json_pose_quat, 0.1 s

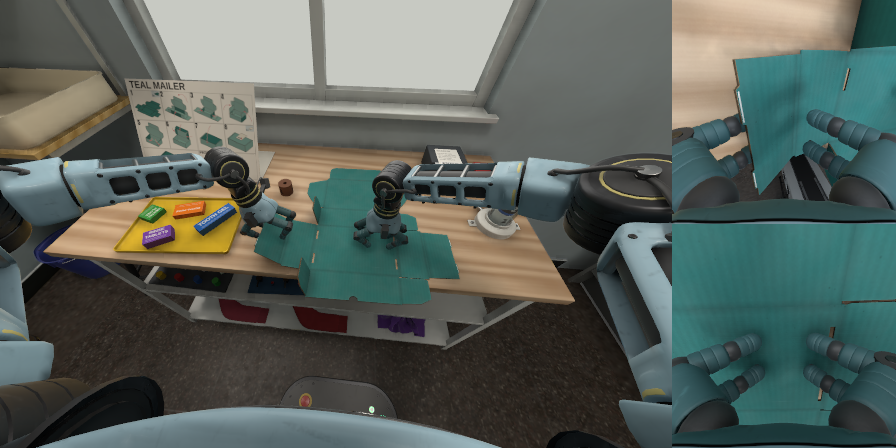R 497 -73 -1, 0 0 -100, -1 -100 0, 39, tips 19 -27 112, 19 28 112, -19 28 112, -19 -28 112. L 469 200 40, 1 -25 -97, 1 -97 25, 39, tips 19 28 112, 19 -28 112, -19 -27 112, -19 27 112. Base. Head 6 50. Camera 127 9 520, 63 6 -77, 10 -100 0
{"right": {"position": [0.497, -0.073, -0.001], "rotation": [0.001, 1.000, -0.003, 0.000], "gripper": 0.039, "thumb": [0.019, -0.027, 0.112], "index": [0.019, 0.028, 0.112], "middle": [-0.019, 0.028, 0.112], "ring": [-0.019, -0.028, 0.112]}, "left": {"position": [0.469, 0.200, 0.040], "rotation": [0.128, 0.992, 0.004, 0.004], "gripper": 0.039, "thumb": [0.019, 0.028, 0.112], "index": [0.019, -0.028, 0.112], "middle": [-0.019, -0.027, 0.112], "ring": [-0.019, 0.027, 0.112]}, "base": [0.000, 0.000, 0.000], "head": [0.098, 0.880]}

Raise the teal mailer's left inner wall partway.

{"right": {"position": [0.497, -0.074, -0.011], "rotation": [-0.001, 1.000, -0.002, -0.001], "gripper": 0.041, "thumb": [0.019, -0.029, 0.112], "index": [0.019, 0.030, 0.113], "middle": [-0.019, 0.030, 0.114], "ring": [-0.019, -0.032, 0.113]}, "left": {"position": [0.470, 0.168, 0.081], "rotation": [0.171, 0.985, 0.004, 0.003], "index": [0.019, -0.027, 0.112]}}
